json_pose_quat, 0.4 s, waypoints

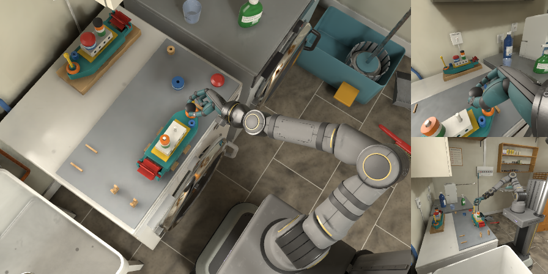R 490 -155 167, 59 53 -61, 67 -74 0, 15, tips 13 20 104, 12 57 105, 6 38 52. Base. Camera 244 220 1264, 14 -28 -95, -82 -57 5
{"arm": {"position": [0.490, -0.155, 0.167], "rotation": [0.159, -0.836, -0.324, -0.414], "gripper": 0.015, "thumb": [0.013, 0.020, 0.104], "index": [0.012, 0.057, 0.105], "middle": [0.006, 0.038, 0.052]}, "base": [0.000, 0.000, 0.000]}

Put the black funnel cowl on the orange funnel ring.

{"arm": {"position": [0.502, -0.056, 0.163], "rotation": [0.209, -0.791, -0.419, -0.394], "gripper": 0.000, "thumb": [0.014, 0.030, 0.102], "index": [0.014, 0.047, 0.103]}}
